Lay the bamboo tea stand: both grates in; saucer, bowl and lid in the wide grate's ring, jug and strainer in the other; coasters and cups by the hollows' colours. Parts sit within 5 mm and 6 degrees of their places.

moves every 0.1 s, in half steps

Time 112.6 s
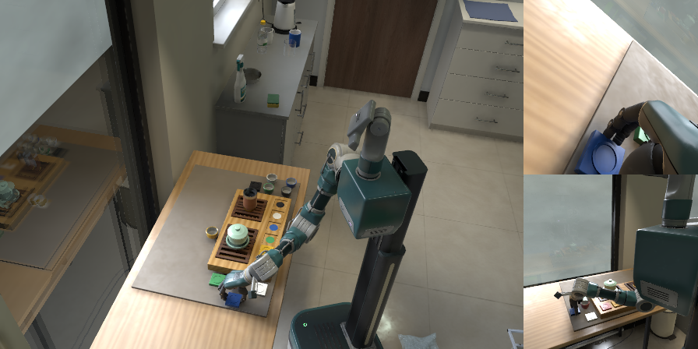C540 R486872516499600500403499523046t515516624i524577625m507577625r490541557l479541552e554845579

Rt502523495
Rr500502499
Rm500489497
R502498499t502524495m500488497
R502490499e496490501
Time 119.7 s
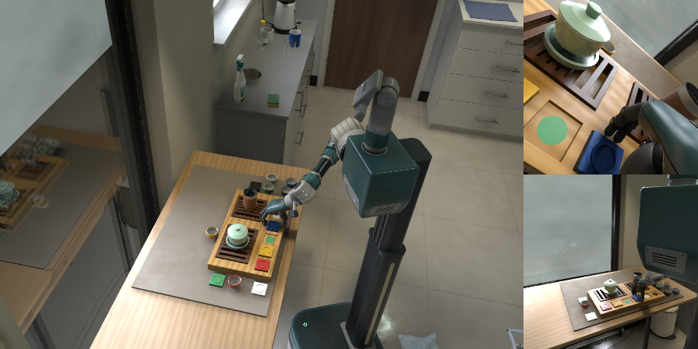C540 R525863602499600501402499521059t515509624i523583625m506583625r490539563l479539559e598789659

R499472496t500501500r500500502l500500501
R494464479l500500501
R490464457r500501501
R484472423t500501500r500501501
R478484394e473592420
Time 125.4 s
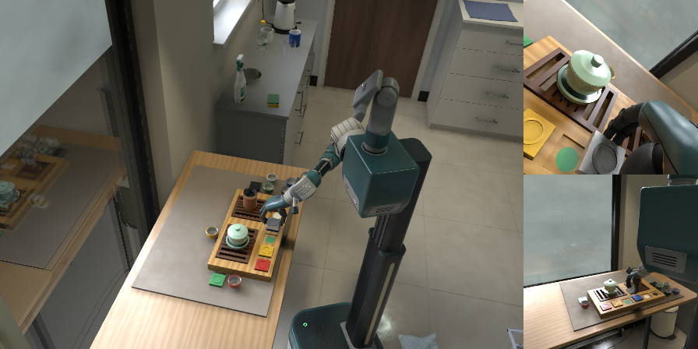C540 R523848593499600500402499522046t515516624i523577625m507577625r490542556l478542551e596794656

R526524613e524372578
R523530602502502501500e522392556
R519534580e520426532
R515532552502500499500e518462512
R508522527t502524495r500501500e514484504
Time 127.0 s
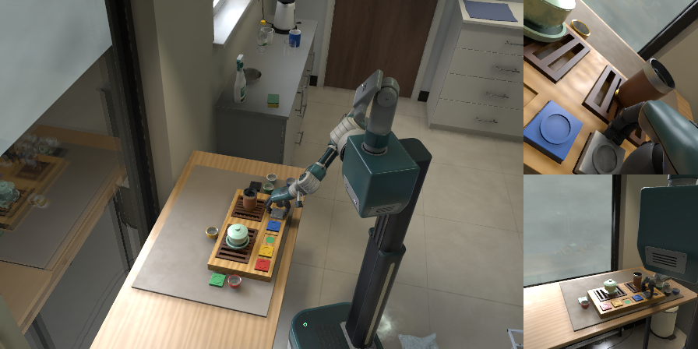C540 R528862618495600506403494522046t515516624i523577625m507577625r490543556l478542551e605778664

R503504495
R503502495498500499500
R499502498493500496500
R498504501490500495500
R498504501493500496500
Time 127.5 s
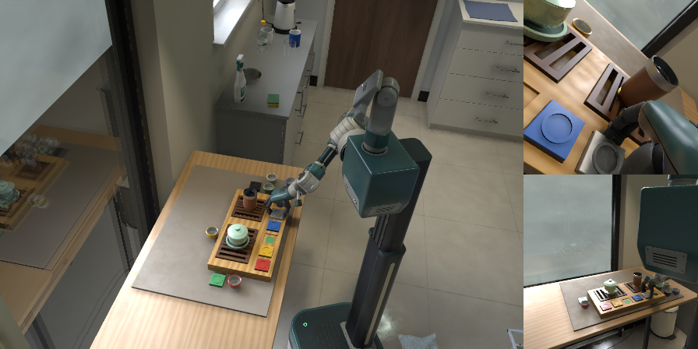C540 R528863618498600502403497522046t514516624i523577625m507577625r490543556l478542551e604777665

hold
hold
Rt503519497i499491499m499491498
Rt501506500i500497500m500497500
Rt500499500i500501500m500501500
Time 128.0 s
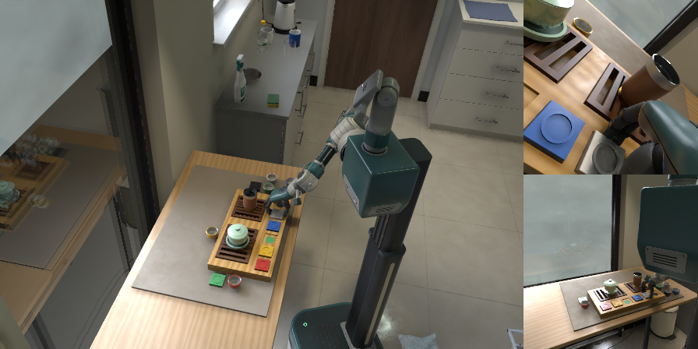C540 R528863618499600500403499522048t514515624i523578626m506578626r490543556l478542551e604776666

Rt500499500i500501500
Rt500498500i500502500m500502500
R502502499t500497500i500502500m500502500
Rt500494500i500504500m500504500r500499501l500499501
Rt501494500m500504500r500500503
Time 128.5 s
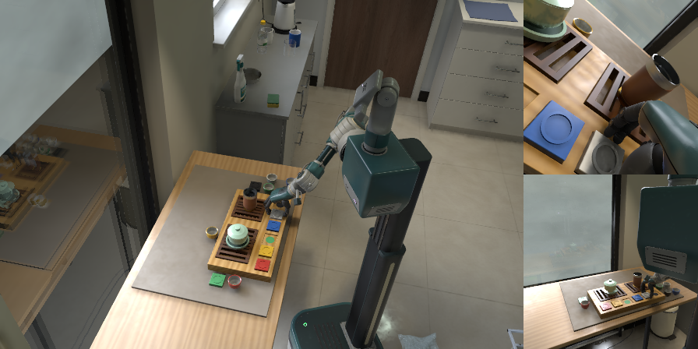C540 R528863618499600500403498522054t514513624i524582626m507582626r490543557l478541551e604776666

Rt501494500i500502500m500503499r500499504l501498505
Rt501495500m500501500r500497505l500499504
Rm500499500r500498506l501499506
hold
R501498498r500501503l501499503
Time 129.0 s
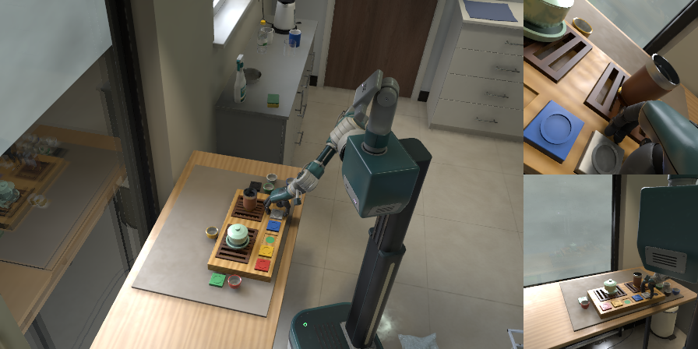C540 R528863618499600500403499522057t515511624i524583626m507583626r490540564l479539558e604776666

R502486499r500500502
R499468502500504500500t500499500l500500501e490472515
R492444515500516500500t500502500
R484428532500532500500
R478430554500548500500
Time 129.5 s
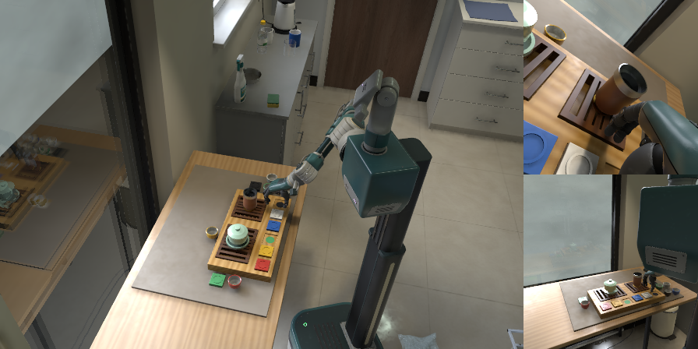C540 R526851623499600500407499538058t515510624i524583626m507583626r490540566l479539559e603770669

R472442568502558499500e518510491
R468460576502564499500t500501500e521542477
R467476574502564499500e506552477
R469490573500562500500e486550479
R468498571502562499500e470548484
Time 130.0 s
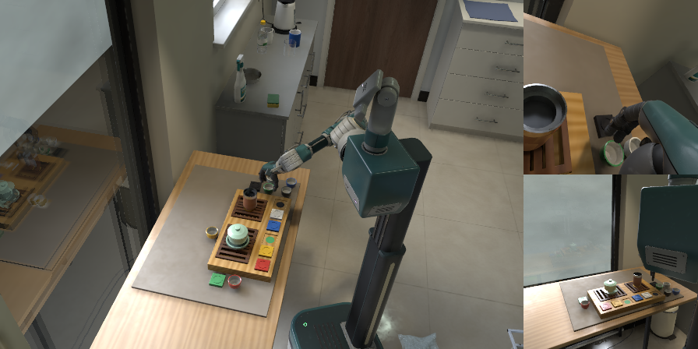C540 R518843643499600500442499581057t515510624i524583626m507583626r490540566l479539559e605778664

R468506571502562499500e462550482
R468516570502562499500e452546485
R470526569500562500500e445538489
R470536569502560499500e444538485
R471550566502556499500e443546475
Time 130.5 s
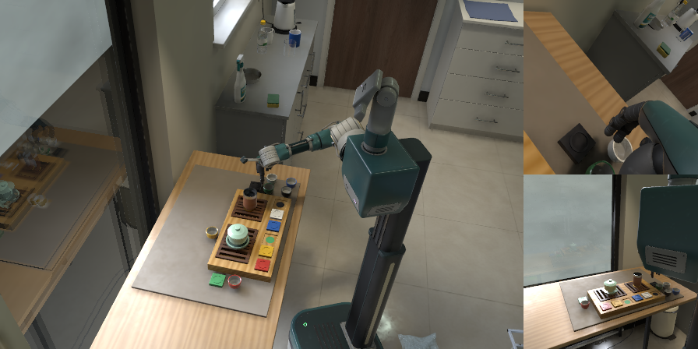C540 R510850662500600501493499600057t515510624i524583626m507583626r490540566l479539559e593789660

R475562557502552499500e445548468
R484558538502540499500
R493546519502524501500
R500526506501510502500
hold
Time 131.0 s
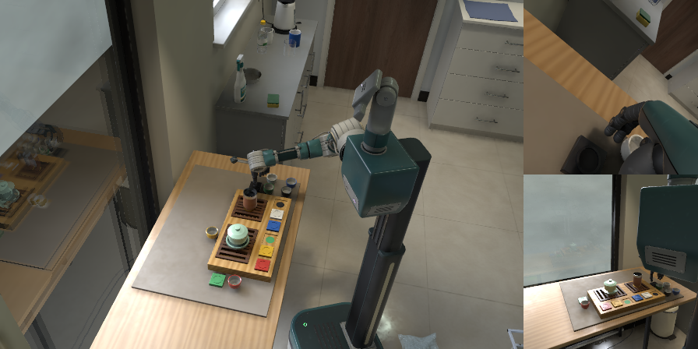C540 R506861669500600501519499598057t515511624i524583626m507583626r490540566l479539559e584798653

R502498499500500500500
hold
hold
R498502501
R497508503500498500500
R495516504
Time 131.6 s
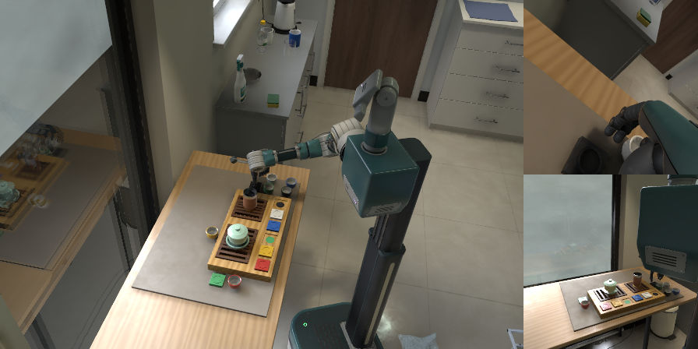C540 R506862670500600501519499598057t515511624i524583626m507583626r490540566l479539559e583799653

R496524501500498500500
R498530499
R501532498502498501500
R501528498
R503520497
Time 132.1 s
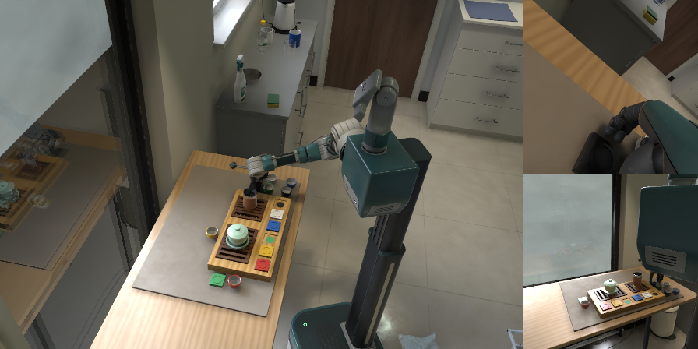C540 R505870670500600502517498598057t515511624i524583626m507583626r490540566l479539559e582801651

R502510499
R502502499
hold
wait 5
Rt500505500i500495500m500495500
hold
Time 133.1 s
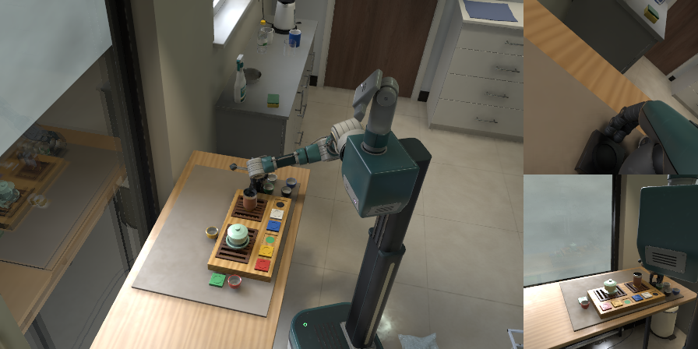C540 R505871670500600502517498598056t515511624i524582626m507582626r490540566l479539559e582802650

Rt500505500i500495500m500495500
Rt499500500i500495500m500495500
R501498498t500505500i500497500m500497499
Rt501517498i499493499m500493498r500500498l500500498
Rt502529494i499489498m499489496r500500497
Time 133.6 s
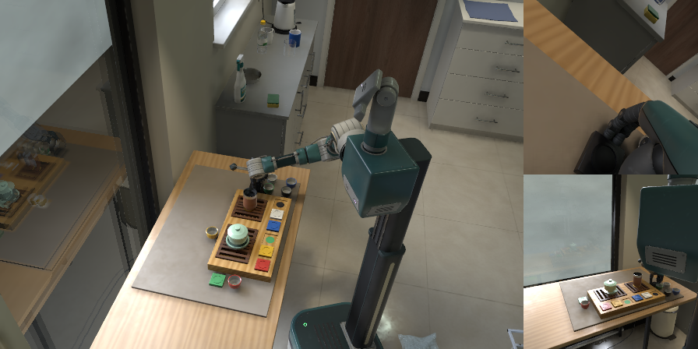C540 R505871670500600502517498598047t515515624i523577626m507577625r490540565l479539558e582802650

Rt502530493i499487497m499487496l501500497
Rt502530493i499485497m499485496r500500497
Rr500500497l501501498
Rl500500498
Rt502529493m500486496r500500497l500500498
R501492498t502528494i499486498l500500498
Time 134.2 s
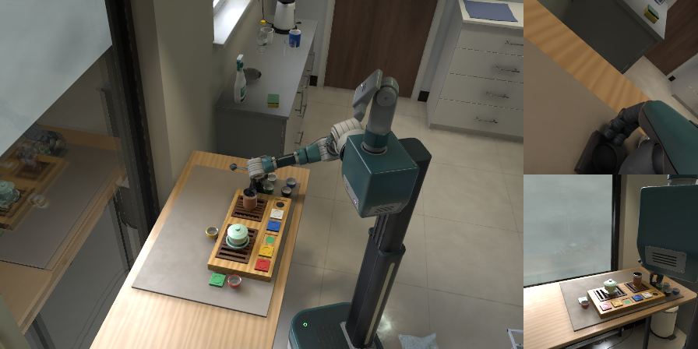C540 R505871670500600502517498598046t515516624i523577625m506577625r490540560l479540555e582802650

R501480498t502527494i499487498m500487497r500501497l500501498
R503460495500490500500t502526494l500501498e511476524
R509436489500470500500t502525494m499488497l500501498
R519430478500454500500t502525495i499488498r499501498
R529436465500446500500t501524495l500501499
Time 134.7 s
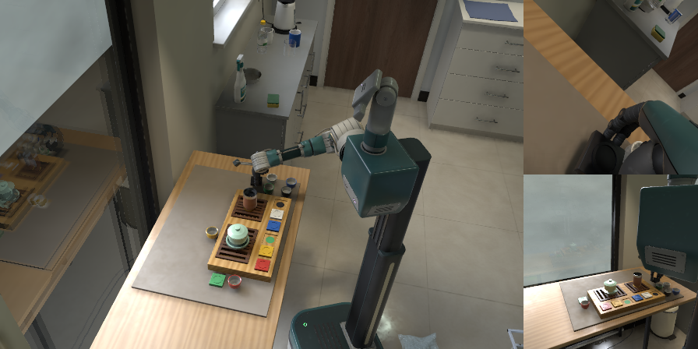C540 R507860668500600502499498600046t515516624i524577625m506577625r490541557l478541552e588794657

R535452457499442498500r499501499
R536466452499440498500t501523495m500489497r500502499e559434533
R536476452498442501500e558434527
R538484452498442501500e557440517
R538490452500442500500e572466496
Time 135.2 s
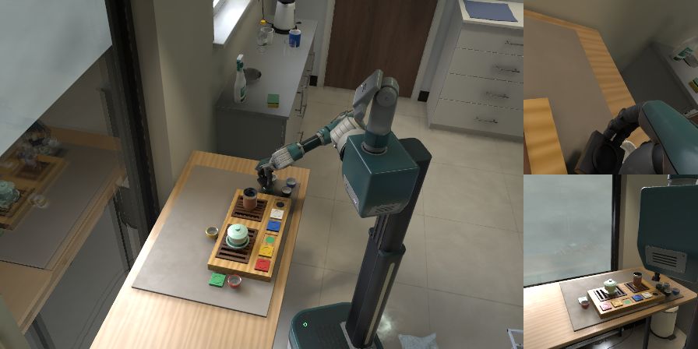C540 R516851656499600501448499585046t515516624i524577625m506577625r490543556l478542551e603777665

R540492449500442500500t502525495m500488497e584492474
R540496449498442501500e588498465
R541498449500442500500e578488467
R543506446500444500500e566482471
R544514442500444500500e558482471
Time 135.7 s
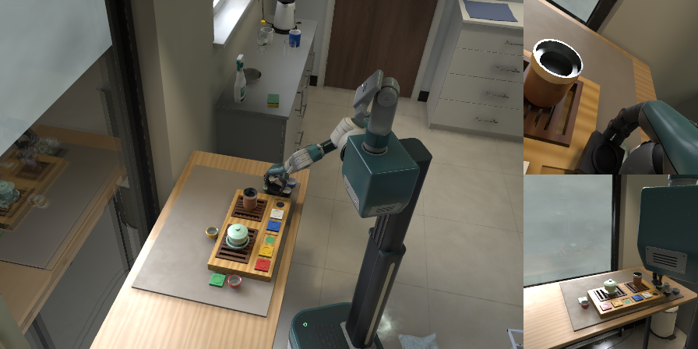C540 R527850643499600501412499548046t515516624i524577625m507577625r490543556l478542551e624774658

R537524448498452501500e544492473
R525532464498466501500e527504478
R513530482500482500500e511510487
R504516493500492500500e503504495
hold
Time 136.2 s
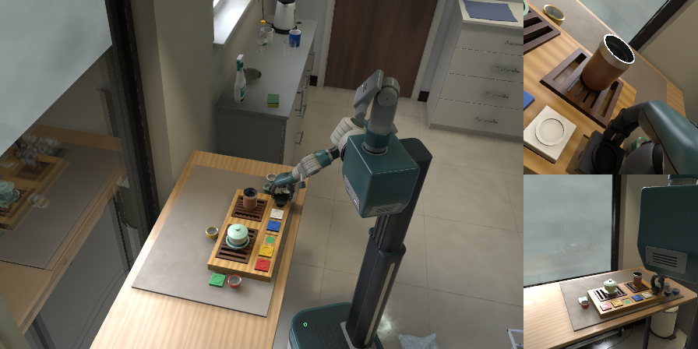C540 R533857635498600501403498522046t515516624i524577625m507577625r490543556l478542551e631775652

hold
hold
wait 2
R496500499
R495502497
hold
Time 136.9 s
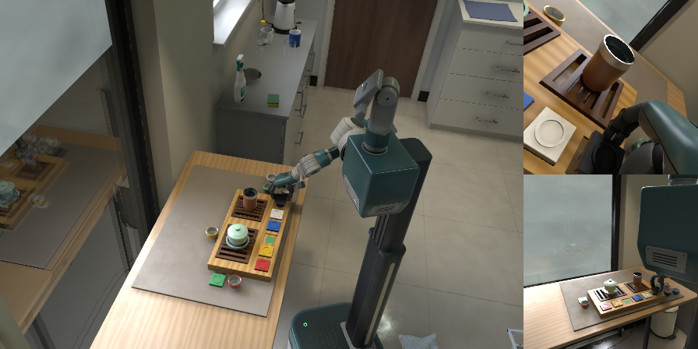C540 R532857635498600500402498522046t515516624i524577625m507577625r490543556l478542551e630775653

hold
hold
R499510498505500503500
R497522497510498505500
R498524494510498505500
R499518496
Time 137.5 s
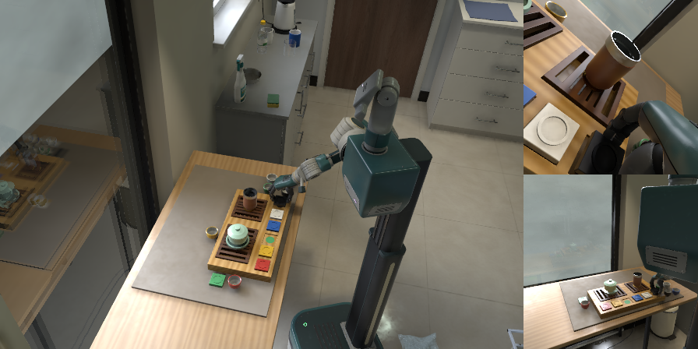C540 R532860635495600505402494521046t515516624i524577625m507577625r490543556l478542551e632780648

R499512498
R498506499
R501504496
R502502493
R501502496497500497500
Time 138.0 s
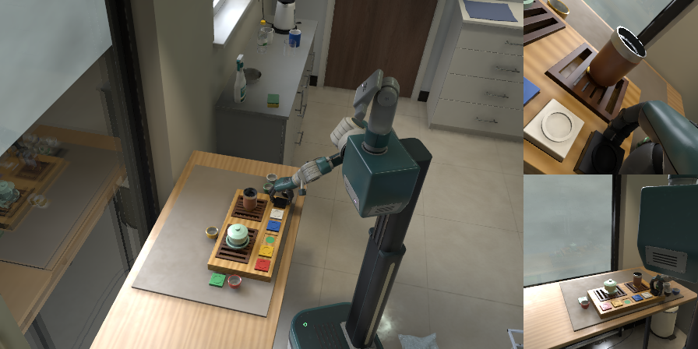C540 R532862635495600506402494521046t515516624i524577625m507577625r490543556l478542551e632782647

R498504499492500494500
R498504501492500494500
R498502501495500497500
R498500501498500499500
hold
